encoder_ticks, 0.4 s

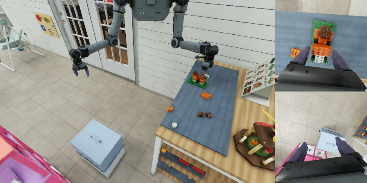R joints 16 15 41 74 1 -96 -44, 414 -602 947, 0 0 -100, 0 100 0, 94. L joints 9 -1 40 99 -25 -107 40, 407 460 982, 0 0 -100, -82 57 0, 76. Torso joints 610. Base. Camera 1385 -20 1698, -71 -6 -70, -6 100 -2
2231,2216,2517,2892,2055,957,1548,94,2156,2033,2499,3175,1764,832,2500,76,610,0,0,2048

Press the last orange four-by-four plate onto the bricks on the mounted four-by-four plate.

2231,2216,2517,2892,2055,957,1548,94,2236,2079,2454,3103,1777,804,2504,76,610,0,0,2048
